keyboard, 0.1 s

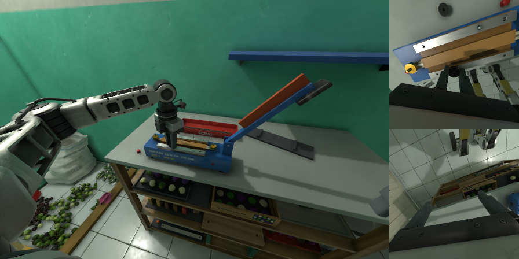R 338 204 74, 0 100 0, -93 0 38, 110. L -91 332 393, 0 100 0, 71 0 -71, 23. Base. Camera 425, 0 56 83, 100 0 0

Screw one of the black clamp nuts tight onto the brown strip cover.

L> z11
